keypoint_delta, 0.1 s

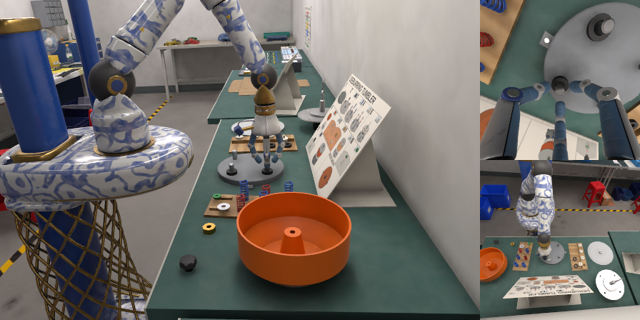R 57 444 993, 1 100 -1, 5 1 100, 35, tips 0 -25 147, 23 13 146, -22 13 146. Base. Camera 506, -2 40 91, 100 6 0

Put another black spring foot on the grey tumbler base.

R501472514501500492499500507t500496500i502501500m497502500 B500500500
